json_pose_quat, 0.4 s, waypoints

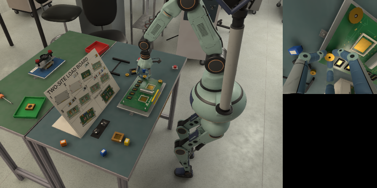R 379 -27 50, 0 0 -100, 22 98 0, 19, tips 0 -17 145, 15 7 146, -15 10 145. Base. Camera 161 1122 987, 15 -71 -68, -98 -21 1
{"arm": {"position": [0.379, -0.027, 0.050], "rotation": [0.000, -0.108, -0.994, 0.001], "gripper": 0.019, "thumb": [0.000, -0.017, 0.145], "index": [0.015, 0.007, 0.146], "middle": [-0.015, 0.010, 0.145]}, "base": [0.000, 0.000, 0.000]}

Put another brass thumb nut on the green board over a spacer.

{"arm": {"position": [0.382, -0.027, 0.048], "rotation": [0.001, -0.548, -0.837, 0.001], "gripper": 0.004, "thumb": [0.000, 0.004, 0.134], "index": [-0.013, -0.005, 0.128], "middle": [0.008, -0.008, 0.127]}}
